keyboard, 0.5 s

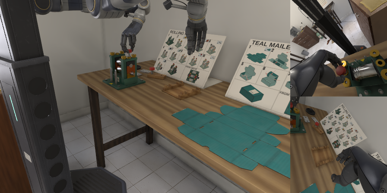R 184 165 832, 0 100 0, 27 0 96, 44, tips 15 17 124, 22 76 126, 4 76 126, -13 76 121, -27 78 109. L -84 211 1071, 0 100 0, 59 0 81, 28, tips 15 -25 124, 24 -68 126, 6 -67 126, -10 -43 56, -22 -42 51. Base. Camera 411, 0 41 91, 100 0 0

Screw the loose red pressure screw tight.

L> q49 z10 thumb 0 3 0 index -1 -4 0 middle 1 -4 0 ring 0 3 7 little 0 1 6
